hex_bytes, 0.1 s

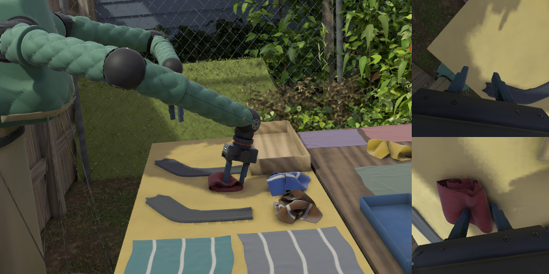R 44 656 1778, -28 96 -9, 91 30 29, 46. L -163 537 2251, 0 100 1, 61 1 -79, 50. Base. Camera 679, -2 27 96, 100 8 0

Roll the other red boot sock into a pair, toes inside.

8008028008307FD800F208008008008008008008B7800800800
